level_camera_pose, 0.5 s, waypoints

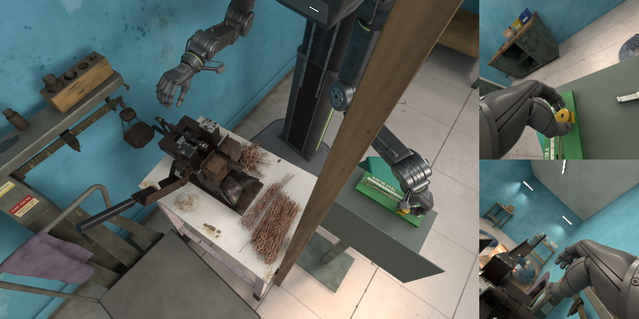R -203 640 557, -35 75 -57, -39 -67 -64, 35, tips 12 15 105, 18 63 106, 3 63 105, -10 64 102, -23 65 92. L 491 842 308, -11 99 1, -96 -11 24, 27, tips 11 -17 105, 20 -57 105, 6 -57 105, -8 -34 55, -18 -32 50. Base. Camera 925, -2 87 50, 100 2 0
R449660389465575443461433436035t500500500i500500500m500500500r500500500l500500500 L623711327489599501404489524027t500500500i500500500m500500500r500500500l500500500 B500500500

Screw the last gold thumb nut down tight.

R450660389465574443461433437036t500499500i500501500 L622711327489599502401489510005t503479495i499508498m499508497r500500498l501499498
